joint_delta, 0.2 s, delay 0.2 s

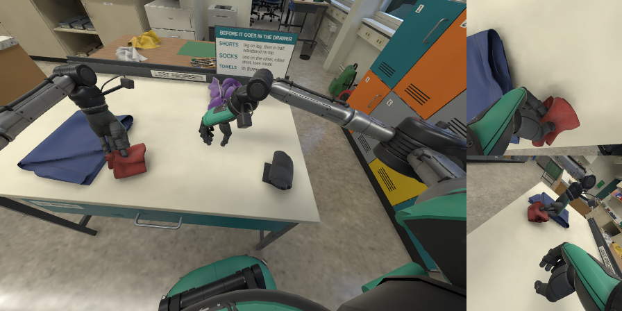R joints 73 52 -64 111 81 -62 -9, 498 -91 860, -1 0 -100, 47 88 -1, 28, tips 15 25 124, 21 68 126, 4 68 126, -13 69 122, -27 70 109. L joints 82 26 -66 53 78 -108 35, 544 189 828, -82 -14 -56, -56 -9 83, 7, tips 19 -29 126, 22 -53 127, 2 -49 126, -12 -44 120, -27 -48 110. Torso joints 188. Base. Head -17 41. Camera 163 -25 1226, 58 -22 -79, -29 -96 6

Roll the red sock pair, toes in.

R500500500500500500500499t500501501i500500500r500500500l500500500 L490512505528507494515493t501455479i496527488m504512493r500501499l500499500
